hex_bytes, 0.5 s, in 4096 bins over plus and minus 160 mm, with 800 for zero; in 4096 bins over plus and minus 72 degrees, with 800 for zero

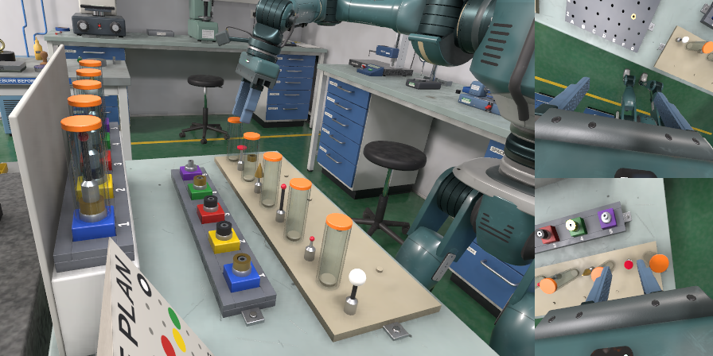R -36 217 782, -25 96 -10, -37 0 93, 44. L 337 54 262, 0 100 0, -51 0 86, 110. Base. Camera 1213, 4 42 91, 100 -8 0

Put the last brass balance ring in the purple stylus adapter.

520A3F9B58068368019A7800800800800800800000800800800
